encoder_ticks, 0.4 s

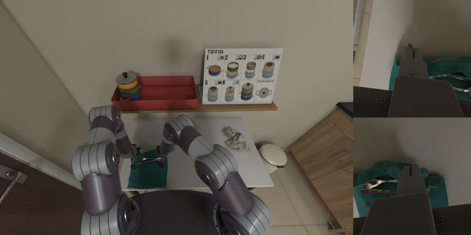R joints -37 57 22 90 -2 -18 36, 450 109 67, 37 30 -88, 11 -96 -28, 1. L joints 13 48 32 105 0 -33 -10, 446 279 69, 46 11 -88, 7 -99 -8, 1. Torso joints 767. Base. Head 0 48. Camera 22 2 891, 67 0 -74, 0 -100 0
1626,2698,2294,3073,2029,1849,2457,1,2196,2591,2417,3242,2049,1671,1934,1,767,0,0,2048,2047,2594

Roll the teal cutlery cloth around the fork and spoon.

1612,2692,2365,3122,2023,1637,2476,0,2204,2609,2502,3265,2046,1452,1928,0,767,0,0,2048,2047,2594
